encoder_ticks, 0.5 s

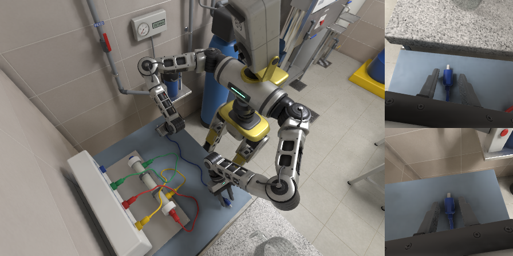R joints 90 32 -125 115 -112 100 172, 356 -262 26, 7 -66 -75, -99 -11 0, 39. L joints 88 31 -122 114 -113 102 172, 358 249 26, 9 66 -75, 99 -14 0, 39. Torso joints 453. Base. Camera 653 303 911, -40 -42 -82, -76 65 4
3072,2417,631,3358,769,3187,4009,39,3049,2400,658,3349,761,3207,4000,39,453,0,0,2048

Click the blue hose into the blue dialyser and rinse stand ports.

3060,2414,629,3348,759,3181,4009,39,3039,2395,653,3339,752,3199,4001,39,453,0,0,2048
